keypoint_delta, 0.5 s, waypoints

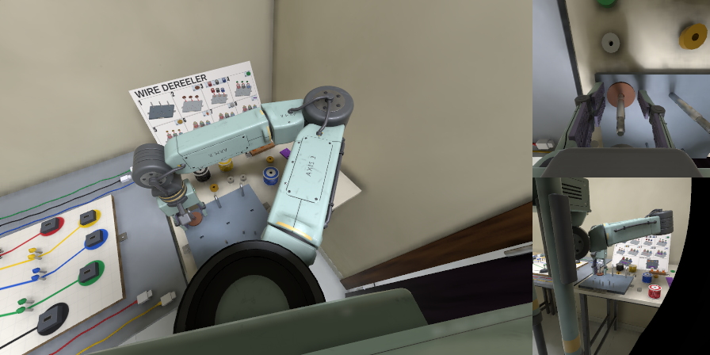R -225 526 235, 0 100 0, 86 0 51, 54. Base. Head -10 54. Camera 1338, 0 81 59, 100 0 0

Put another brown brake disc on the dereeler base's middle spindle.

R509416503495501499504501503 B500500500
